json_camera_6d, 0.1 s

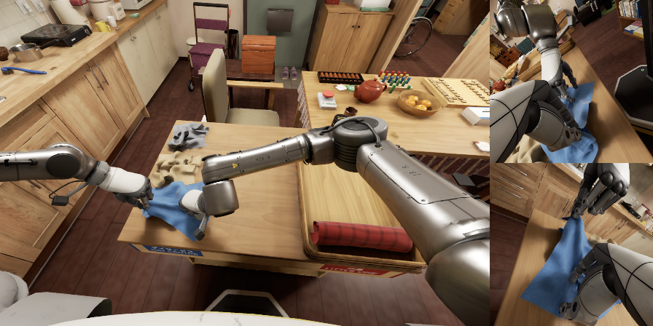R -158 180 656, -1 63 78, -85 -42 33, 21, tips 14 26 134, 17 78 135, 7 47 78, -11 44 70. L -308 130 609, 0 63 77, -100 3 -3, 0, tips 17 -40 135, 18 -55 136, 7 -48 68, -11 -47 60. Base. Camera 639, 0 -63 -77
{"right": {"position": [-0.158, 0.180, 0.656], "rotation": [-0.531, 0.655, -0.538, -0.848, -0.415, 0.331], "gripper": 0.021, "thumb": [0.014, 0.026, 0.134], "index": [0.017, 0.078, 0.135], "middle": [0.007, 0.047, 0.078], "ring": [-0.011, 0.044, 0.070]}, "left": {"position": [-0.308, 0.130, 0.609], "rotation": [0.042, 0.772, -0.634, -0.999, 0.031, -0.028], "gripper": 0.000, "thumb": [0.017, -0.040, 0.135], "index": [0.018, -0.055, 0.136], "middle": [0.007, -0.048, 0.068], "ring": [-0.011, -0.047, 0.060]}, "base": [0.000, 0.000, 0.000]}

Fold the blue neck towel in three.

{"right": {"position": [-0.149, 0.175, 0.662], "rotation": [-0.531, 0.656, -0.536, -0.847, -0.413, 0.334], "gripper": 0.021, "thumb": [0.014, 0.025, 0.133], "index": [0.017, 0.076, 0.135], "middle": [0.007, 0.047, 0.078], "ring": [-0.011, 0.044, 0.070]}, "left": {"position": [-0.303, 0.126, 0.614], "rotation": [0.033, 0.772, -0.635, -0.999, 0.025, -0.022], "gripper": 0.000, "thumb": [0.022, -0.079, 0.115], "index": [0.026, -0.018, 0.112], "middle": [0.007, -0.048, 0.069], "ring": [-0.011, -0.047, 0.060]}, "base": [0.000, 0.000, 0.000]}
